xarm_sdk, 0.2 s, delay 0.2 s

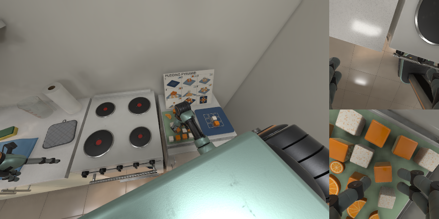R 411 -267 70, 0 0 -100, -23 97 0, 39, tips 0 -28 146, 12 28 147, -12 27 146. L 419 458 244, 0 0 -100, 0 -100 0, 126, tips 0 75 145, 12 -74 147, -12 -74 147. Base. Head -24 54. Camera 120 -28 790, 54 -24 -81, -41 -91 0
right.set_servo_cartesian([410.9, -267.3, 69.8, 179.9, 0.0, -166.6])
right.set_gripper_position(260)
right.move_thumb(0.0, -28.3, 145.6)
right.move_index(11.5, 27.7, 146.6)
right.move_middle(-11.5, 26.9, 146.5)
left.set_servo_cartesian([419.4, 458.1, 243.7, 179.9, 0.1, 0.0])
left.set_gripper_position(850)
left.move_thumb(0.0, 75.1, 145.4)
left.move_index(11.5, -74.1, 146.5)
left.move_middle(-11.5, -74.1, 146.5)
base.move(0.0, 0.0, 0.0)
head.move(-24.0, 53.7)

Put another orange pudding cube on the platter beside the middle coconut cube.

right.set_servo_cartesian([410.7, -269.2, 69.2, 179.9, 0.0, -166.6])
right.move_thumb(0.0, -28.1, 145.6)
right.move_index(11.5, 27.8, 146.6)
right.move_middle(-11.5, 27.7, 146.4)
left.set_servo_cartesian([419.3, 457.7, 243.9, 179.9, 0.0, 0.0])
base.move(-0.1, -0.1, 0.0)
